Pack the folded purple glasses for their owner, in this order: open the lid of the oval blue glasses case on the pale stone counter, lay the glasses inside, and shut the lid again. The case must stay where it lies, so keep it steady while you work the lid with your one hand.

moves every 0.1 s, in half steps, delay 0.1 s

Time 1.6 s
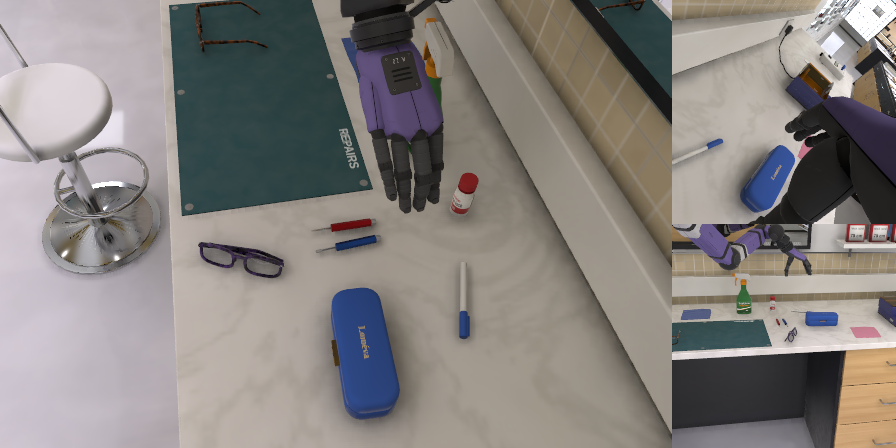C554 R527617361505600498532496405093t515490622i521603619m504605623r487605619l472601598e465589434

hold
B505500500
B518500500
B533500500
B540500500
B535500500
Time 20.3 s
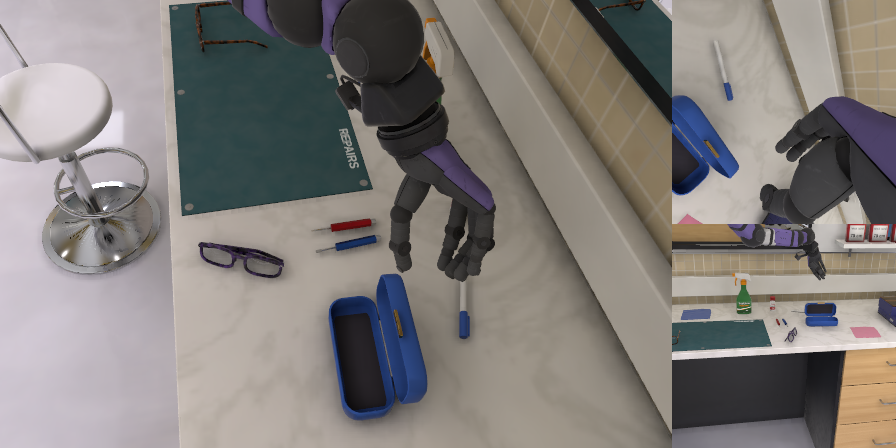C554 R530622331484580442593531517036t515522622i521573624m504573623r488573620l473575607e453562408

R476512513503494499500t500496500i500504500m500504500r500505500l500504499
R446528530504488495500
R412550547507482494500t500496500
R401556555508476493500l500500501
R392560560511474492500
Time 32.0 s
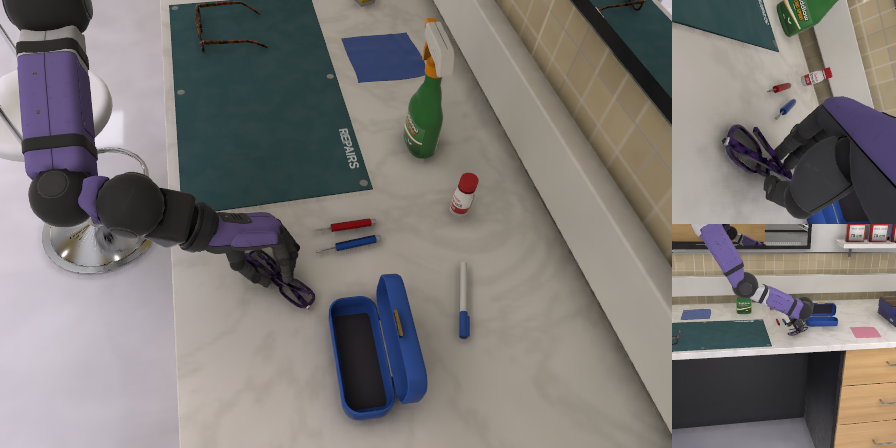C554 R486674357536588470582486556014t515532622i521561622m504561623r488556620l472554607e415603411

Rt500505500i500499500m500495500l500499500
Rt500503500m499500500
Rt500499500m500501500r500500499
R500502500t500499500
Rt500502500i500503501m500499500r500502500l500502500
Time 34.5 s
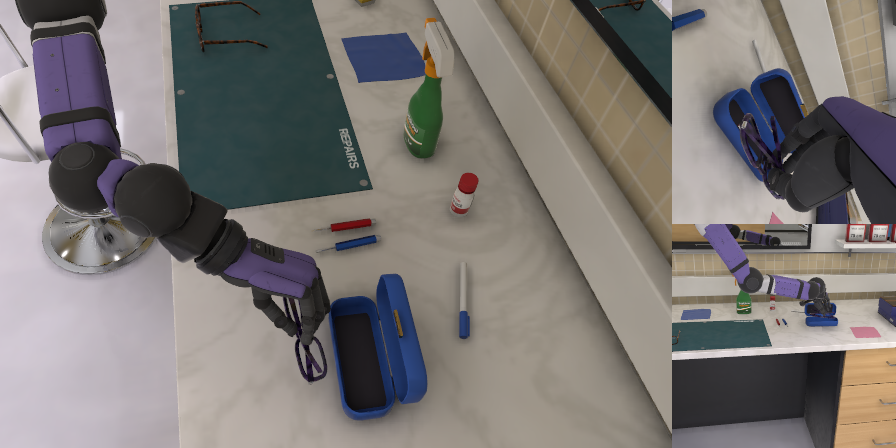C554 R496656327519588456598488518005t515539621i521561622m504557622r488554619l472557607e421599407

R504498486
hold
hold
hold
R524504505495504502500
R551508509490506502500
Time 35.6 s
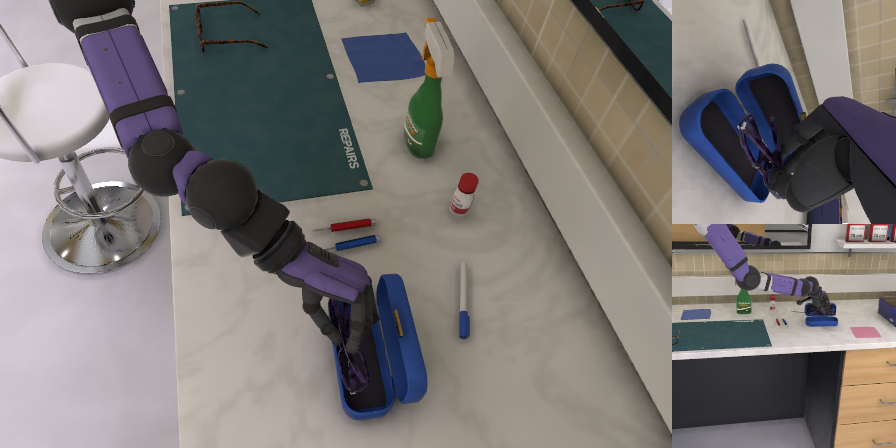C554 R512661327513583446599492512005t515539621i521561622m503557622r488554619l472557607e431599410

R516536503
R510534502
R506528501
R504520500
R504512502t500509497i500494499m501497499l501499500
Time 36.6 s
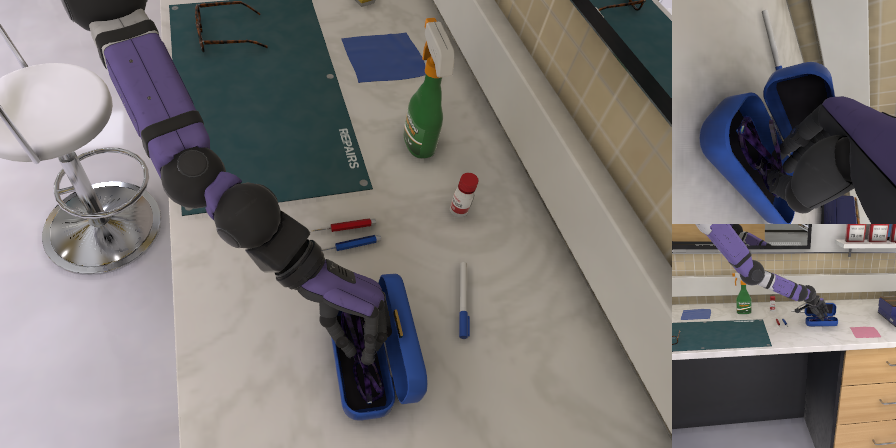C554 R515671327513583445599492512009t514537621i521563623m504559623r488556619l472559608e435595407

Rt500496500i500501500m500504500r500507500l500504500
Rt501496501i500498500r500507500l501505500
Rm500502500r500505500
hold
hold
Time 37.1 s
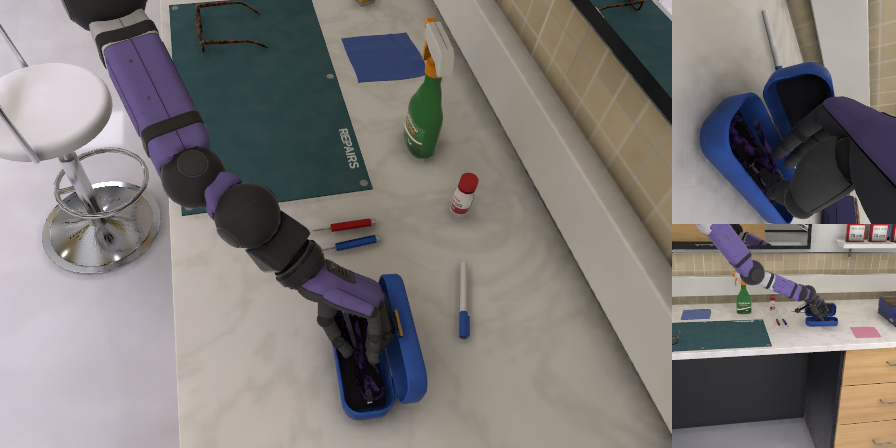C554 R515671327513583445599492512017t515532622i521564623m504564623r488564619l472565608e435595407

R493486501t500499500l500501500
R486468502499500502500t500495500i500505500m500505500r500504500l500505500
R477448507497500505500t500493500i500506500m500506500r500506500l500507500
R478436509498500508500t500496500i500504500r500504500l500504500
R487418514499498517500t500490500i500509500m500510500r500510500l500509499
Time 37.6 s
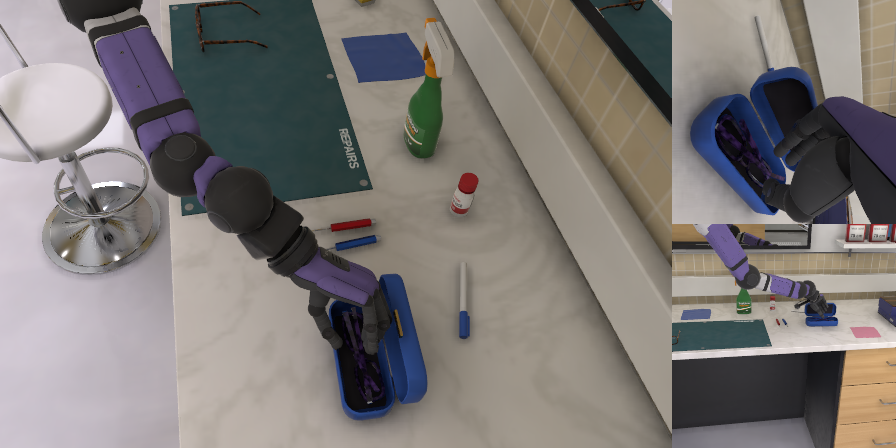C554 R512661329510583445599495512028t515526622i521569623m504569623r488569619l472572608e430600413

R505406513499498526500r500508500
R549418510498498528500
R583448506498498528500t500499500i500501500m501500500r500499500l500501500
R594478502499496526500t500501500i500499500r500499500l500499500
R574500502499498522500m500498500r500499500
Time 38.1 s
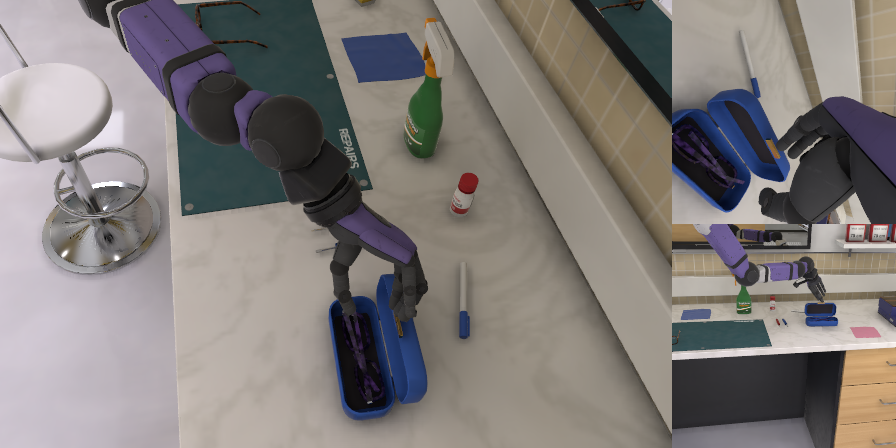C554 R523646331494582443597517514042t515519622i521576623m504576623r488576619l472578607e442595411

R543528498499498515500
R523544498499498511500
R506544496499500506500
R504530500498500504500
R500516500
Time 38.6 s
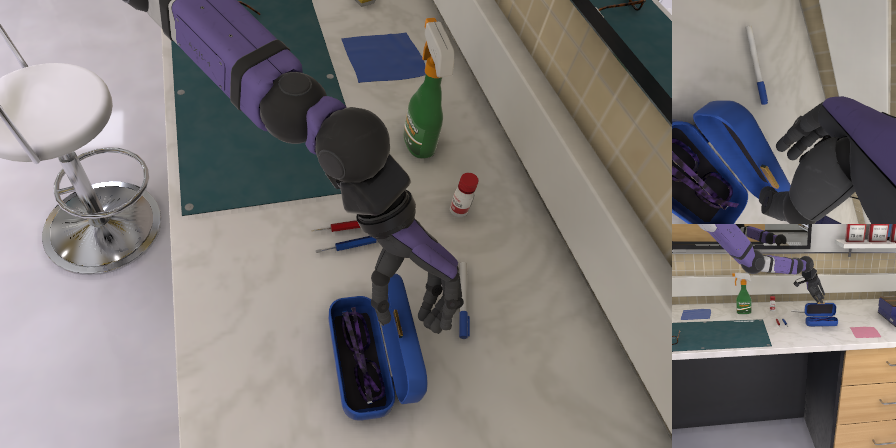C554 R529654330486581443595526515041t515520622i521575623m504575623r488576619l472577607e451588408

hold
hold
R500500500
hold
R503502499t500504500i500497500m500496500r500495500l500495501
R504504500
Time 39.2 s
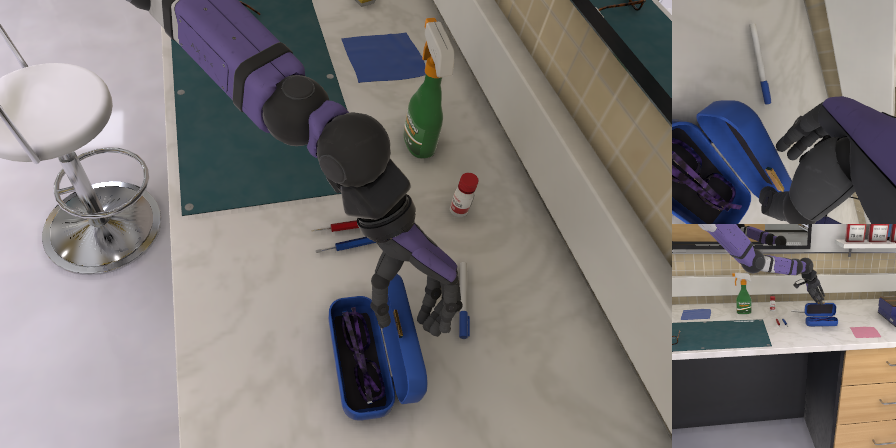C554 R529655330486581443595527515039t515520622i521574623m504574623r488575620l472576607e451587408

R504504500t500504500i500497500m500496500r500495500l500491500
Rt500504500i500497500m500496500r500495500l500496500
Rm500496500r500495500l500497500
Rt500504500i500497500m500496500r500495500l500494500
Rt500504500i500497500m500496500r500495500l501495500
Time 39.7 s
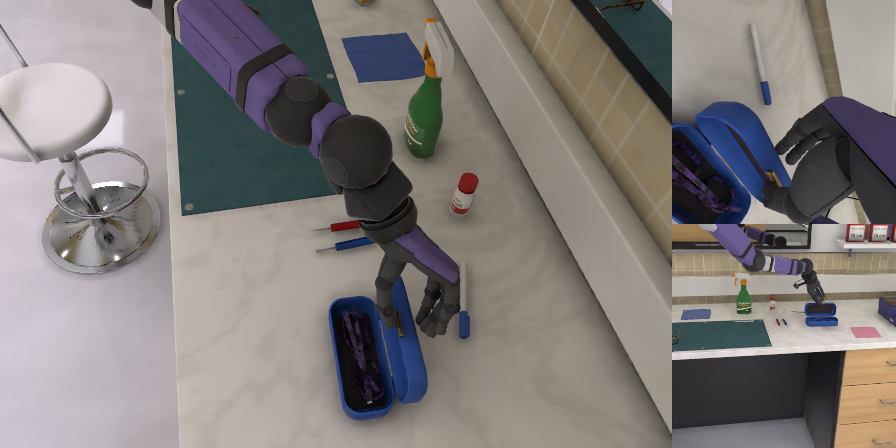C554 R530655330486581443595527515028t515526622i521570623m504567623r488566619l472567608e452587407

Rt500504500i500497500m500496500r500495500l501494500
Rt500501500i500497500m500496500r500495500l500494500
Rt500499500i500497500m500501500r500495500l500494500
Rt500501500i500499500m500499500r500497500l500495499
Rt500507499r500501500l500504500
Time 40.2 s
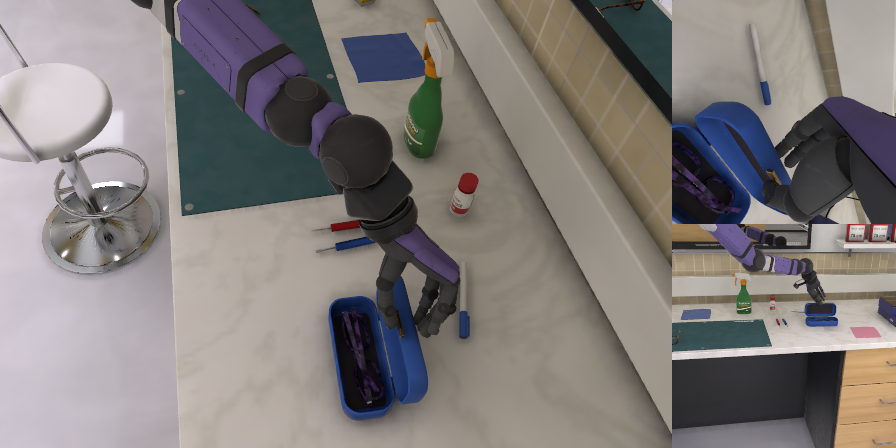C554 R530655330486581443595527515025t515526622i521567623m504565623r488559620l472558608e452587407

Rt501512497i500498499m500496499
Rt501514496i500495499
Rt501512496m500495498r500501500
Ri500493499m501494498r500499500l500499500
Rm501493498
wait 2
R498500499502500490500t501515495i499492498
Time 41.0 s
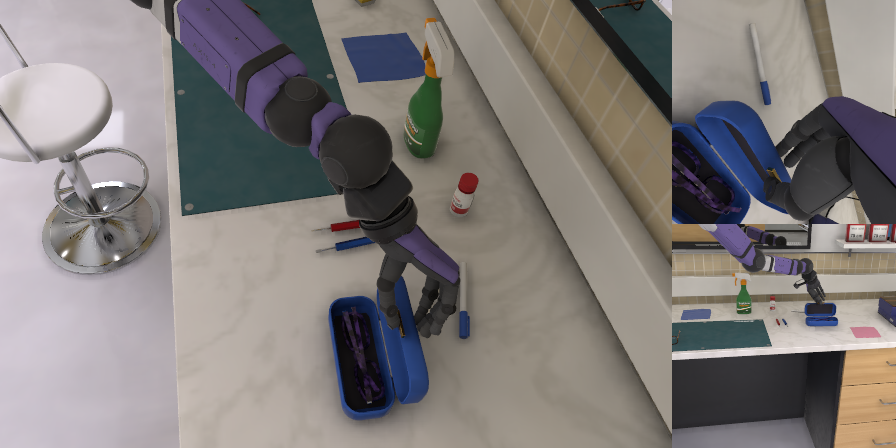C554 R530655330487581443595526515021t515530622i521567623m504565623r488560620l472562608e452587407

R496500498505500480500t501516495i499491498
R490500498504500473500m500493497
R489498499504500469500t502516495m500492497
R487498500505500467500
R483498499506500468500i500488497m500497499
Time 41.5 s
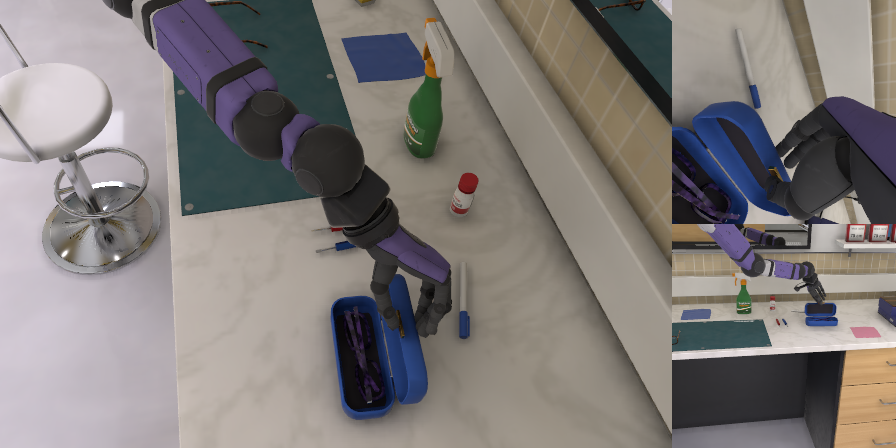C554 R529655330500583445598510515018t514532621i521568623m504562622r488560620l472562608e445591407

R481500498506500468500
R478500499505500465500
R477502498505500465500
R477506498505500465500
R478508496505500471500
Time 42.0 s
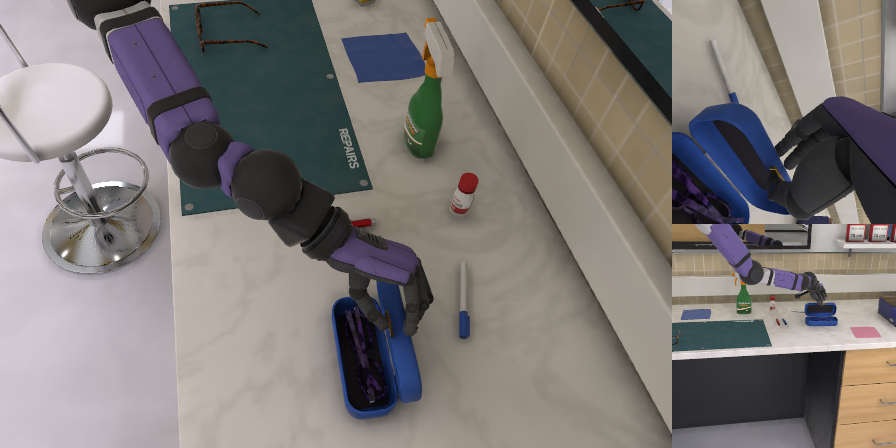C554 R525654330526582449597478515018t514532621i522567623m504562622r488560620l472562608e433596407

R478508499505500476500
R481510498504500482500t504514496m500496499
R483510499503500484500
R485510499502500486500
R489508499502500490500
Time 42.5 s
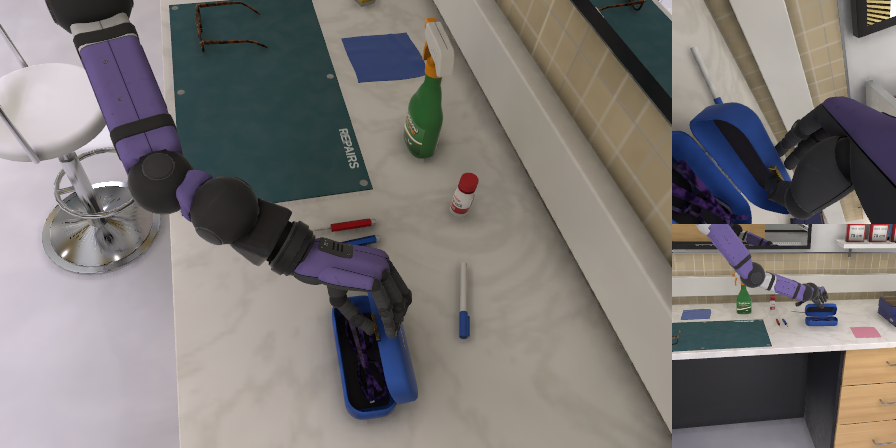C554 R521655329541577451591460514018t514532621i522568623m504562622r488560620l472562608e429596405

R496508500503500495500
R499506502
hold
hold
hold
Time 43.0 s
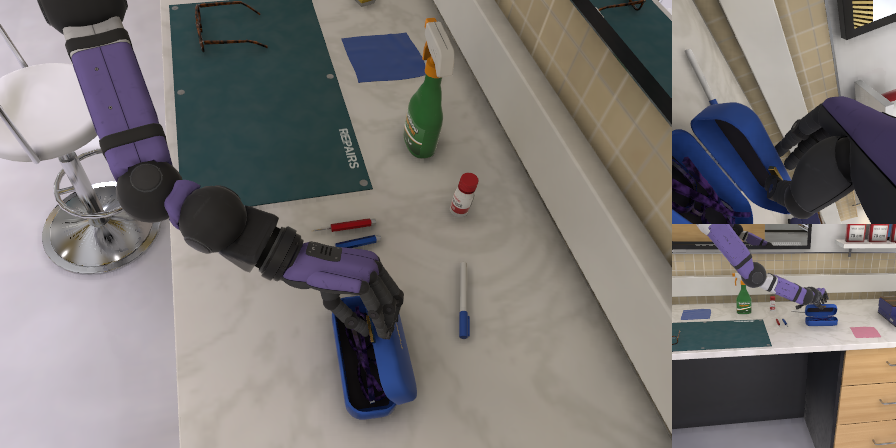C554 R520655329545575452589456514018t515532622i522567623m504562622r488560620l472562608e429596404

R500500500500500500500
Rt504514495
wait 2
Rt502509498i499493499m500498500
Rt500501500i500499500m500499500
Rt500499500i500501500m500501500r500501500l500501500
Rt500498500i500502500m500503500r500503500l500503500
Rt500497500i500503500m500505500r500505500l500505500
Rt500492500i500506500m500509500r500509500l500509500
R500500500t500491500i500510500m500513501r500510500l500512500
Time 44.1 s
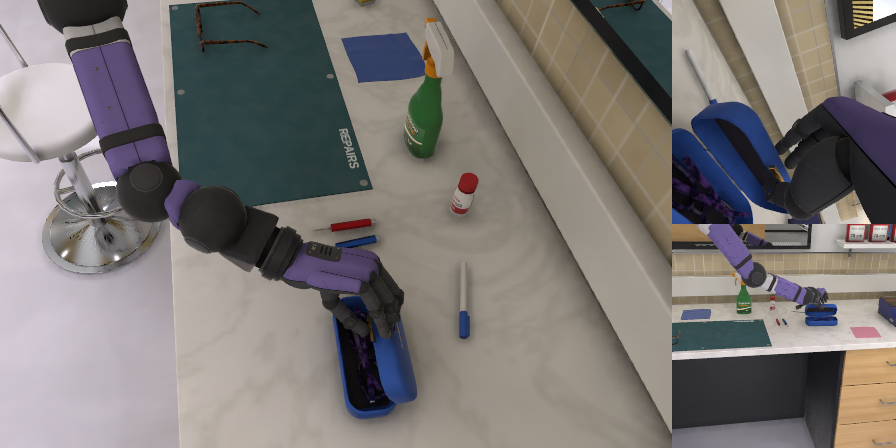C554 R520655329545575452589456514024t515529622i522571623m504564622r488562620l472565608e429596404

Ri500506500m500509501r500510500l500510499
Ri499500500m500504500
Ri499496500
R498502499500500504500t500497500i500499500m500501500r500503500l500502500
R494506499499500515500
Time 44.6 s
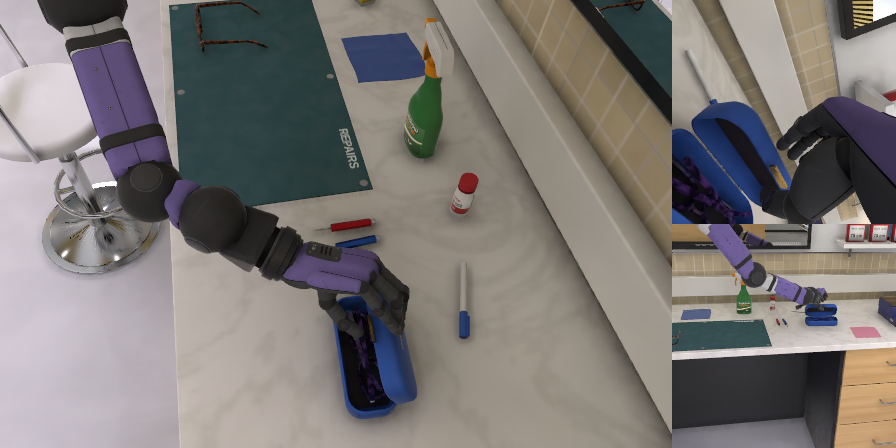C554 R520655329544575452589456514040t515520622i521576623m504576623r488575620l472577607e429596404

R487510498497500525500t500498500
R477510498495498529500r500501500
R467510495496500527500
R461510495497500521500
R462514495497500516500
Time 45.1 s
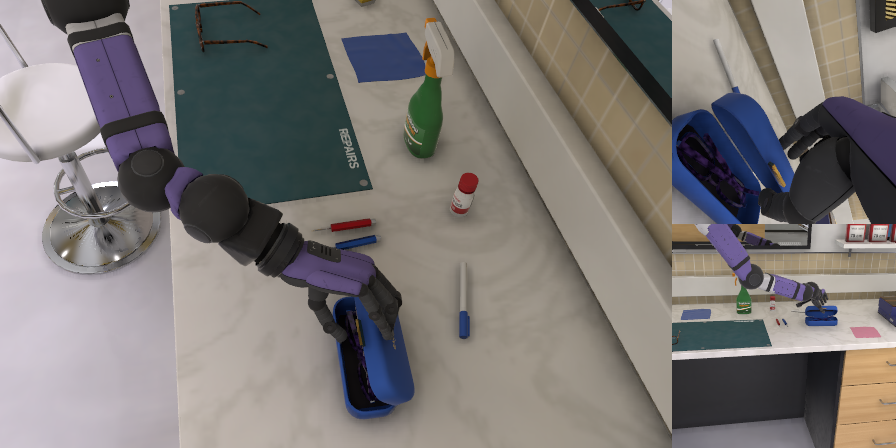C554 R514658328529582450596476515044t515518622i521577623m503577623r487577620l472579607e428599408

R467518495498500513500
R474518494499500511500
R478520496498500508500
R483520499
R489516499499500502500
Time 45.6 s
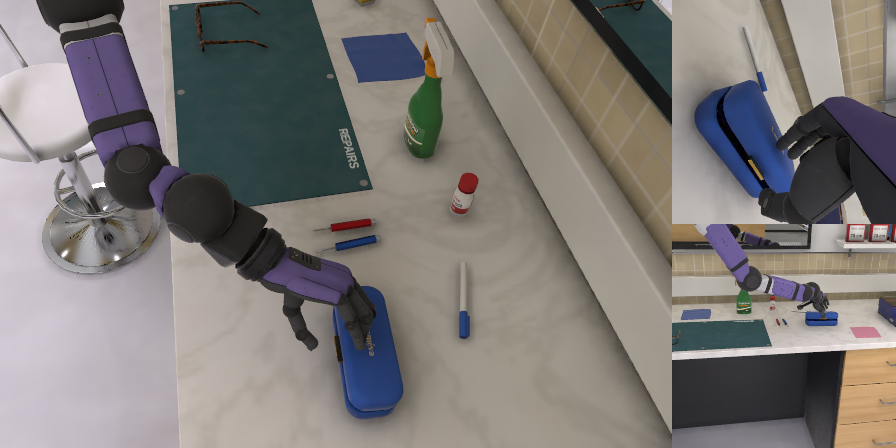C554 R506662327521583448598485515044t515518622i521577623m503577623r487577620l472579607e426599409

R494508499
R496504498
hold
Ri500498500
hold
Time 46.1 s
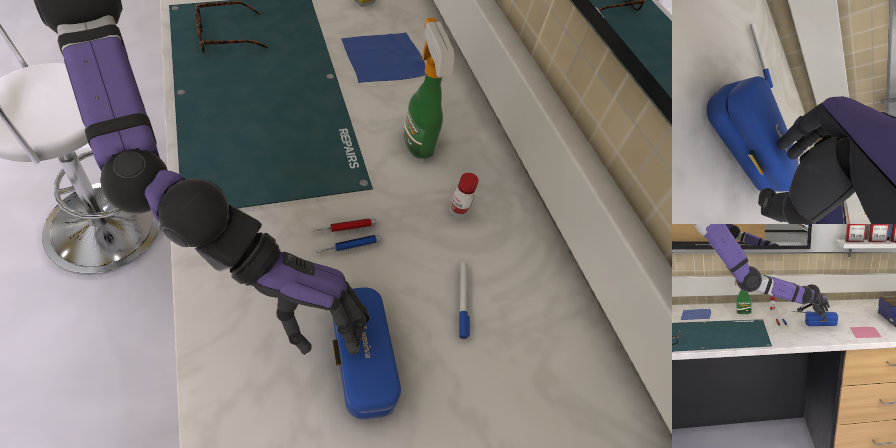C554 R505664327521583448598485516044t515518622i521578623m503577623r487577620l472579607e425599409

R500500500t500498500i500500499m501503500r500503500l500503499
R496480503t500489500i500510500m501511500r500511500l501509498
R495454506t500493500i500506500m500503500r500502500l500502499
R484428519t500492500i500508500m500508500r500507500l500507498
R476416533t500488500i500511498m500513500r500512500l500510496
R466422544t500480500i500518496m500521500r500522500l500516494
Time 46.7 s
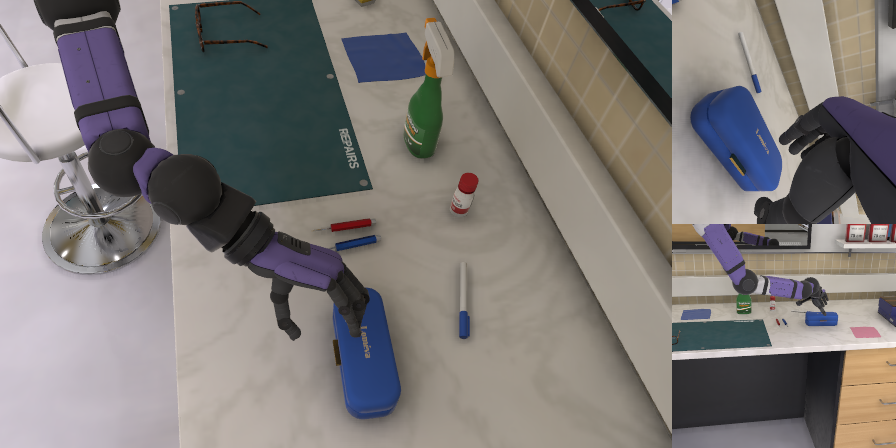C554 R502651330521583448598485515068t515506622i521589623m504589623r487588620l472589604e422603414

R466432544m500517499r500516500l500512495
R472450536m500509499l499508496
R479464526502500501500r500502499
R489480515
R495492506
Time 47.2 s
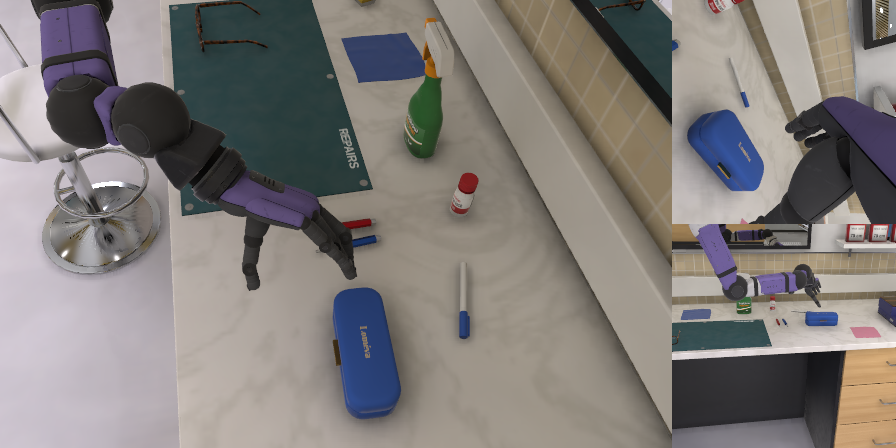C554 R496639338520583448598486515093t515490622i521603619m504605623r487605620l471602598e418607421

Rr500501500
hold
hold
hold
hold
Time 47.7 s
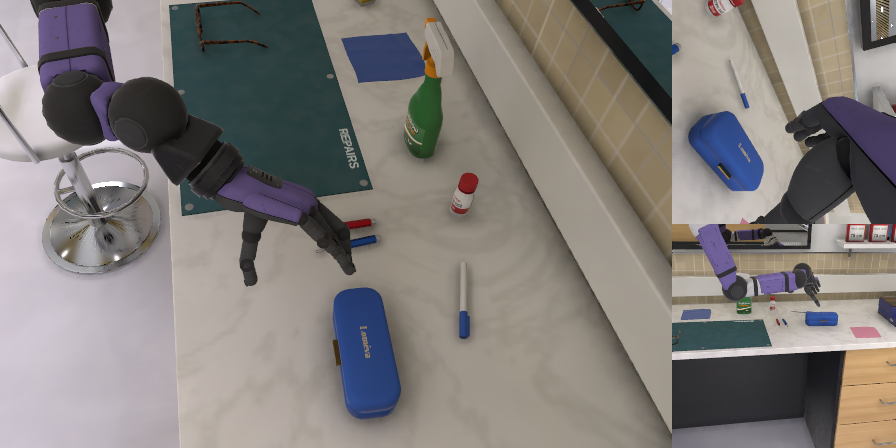C554 R496639338520583449598486515093t515490622i521603619m504605623r487606619l471602598e418607421

hold
hold
hold
hold
hold
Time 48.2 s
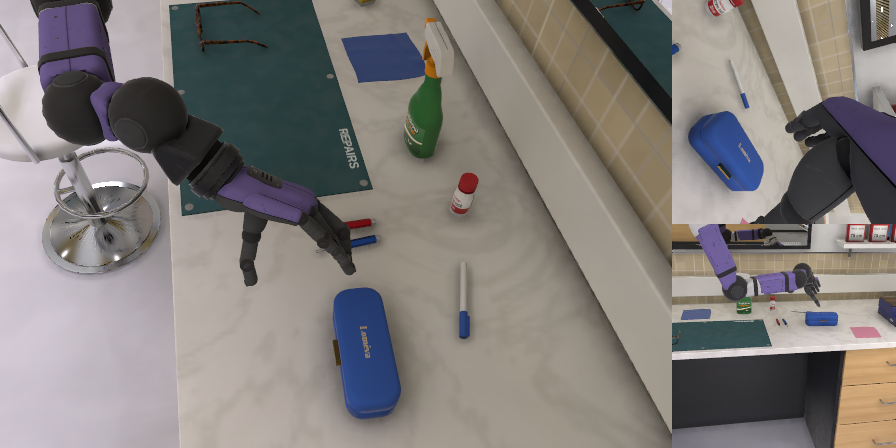C554 R496639338520583449598486515093t515490622i521603619m504605623r487606620l471602598e418607421

done
